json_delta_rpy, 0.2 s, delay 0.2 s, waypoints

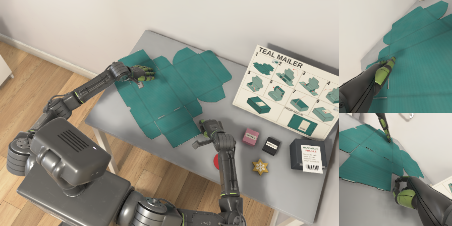R 518 -249 801, 7 5 -100, 80 59 9, 0, tips 33 78 94, 29 111 121, 6 40 64, -10 38 59, -22 37 55. L 614 136 800, -9 1 -100, -97 21 9, 29, tips 55 -104 74, 26 -141 101, 4 -155 100, -18 -144 98, -40 -123 85. Base. Camera -119 -348 2136, 44 19 -88, 43 -90 1

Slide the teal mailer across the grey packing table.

{"right": {"position": {"x": -5.5, "y": 3.8, "z": -4.8}, "rotation": {"roll": -0.4, "pitch": 0.5, "yaw": 0.0}, "thumb": {"thumb_x": 0.1, "thumb_y": 0.5, "thumb_z": 0.3}, "index": {"index_x": -0.4, "index_y": -2.5, "index_z": 1.0}, "middle": {"middle_x": 0.0, "middle_y": 0.0, "middle_z": 0.2}, "ring": {"ring_x": 0.1, "ring_y": -0.7, "ring_z": 0.7}, "little": {"little_x": 0.1, "little_y": 0.0, "little_z": -0.1}}, "left": {"position": {"x": 1.0, "y": -0.2, "z": -2.5}, "rotation": {"roll": 0.1, "pitch": 0.4, "yaw": 0.0}, "thumb": {"thumb_x": -0.1, "thumb_y": 0.4, "thumb_z": 0.3}, "index": {"index_x": 0.4, "index_y": -2.6, "index_z": -3.7}, "middle": {"middle_x": 0.7, "middle_y": 2.2, "middle_z": 2.6}, "ring": {"ring_x": 0.0, "ring_y": -0.8, "ring_z": -0.6}, "little": {"little_x": 0.1, "little_y": 0.5, "little_z": 0.6}}, "base": {"forward": 0.2, "left": 0.5, "turn_left": 0.0}}
